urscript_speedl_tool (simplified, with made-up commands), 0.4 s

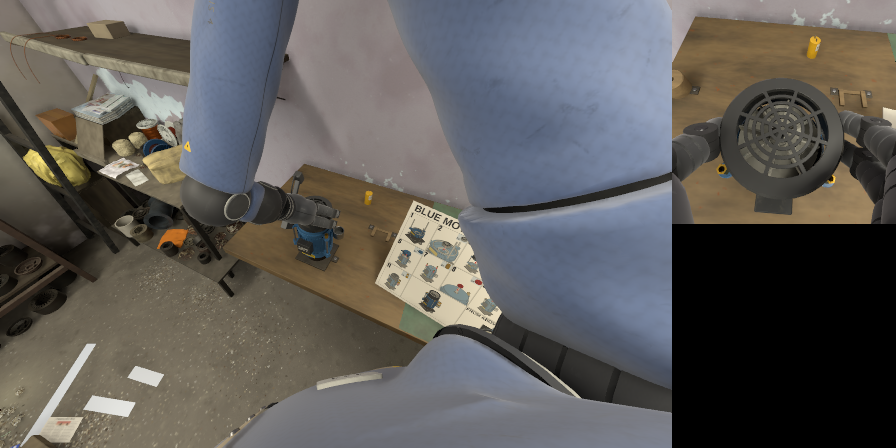R -66 483 466, 27 73 63, 91 0 -40, 99, tips 0 -63 176, 15 59 178, -15 59 178. Base. Head -20 49. Camera 708, 0 76 65, 100 0 0

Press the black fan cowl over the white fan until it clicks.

speedl(in_tool([-0.011, -0.002, 0.011, 0.01, -0.01, -0.02]), a=5)
rq_move(114)
set_thumb([0.000, 0.000, 0.000])
set_index([0.000, 0.000, 0.000])
set_middle([0.000, 0.000, 0.000])
set_base([0.000, 0.000, 0.000])
set_head([0.00, 0.00])
